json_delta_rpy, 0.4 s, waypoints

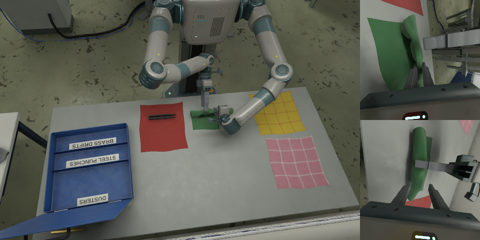R 494 -56 965, 61 -1 -79, 79 0 61, 59. L 505 16 928, -71 -1 -70, -70 0 71, 14. Base. Camera 1103 -310 2045, -45 9 -89, 12 99 4

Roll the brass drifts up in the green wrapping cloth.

{"right": {"position": {"x": -18.1, "y": 34.7, "z": -7.8}, "rotation": {"roll": 0.5, "pitch": -10.2, "yaw": 0.1}}, "left": {"position": {"x": -0.7, "y": 0.0, "z": 1.2}, "rotation": {"roll": -0.1, "pitch": 8.7, "yaw": -0.5}, "grip": 0.07}, "base": {"forward": -0.1, "left": 0.0, "turn_left": 0.0}}
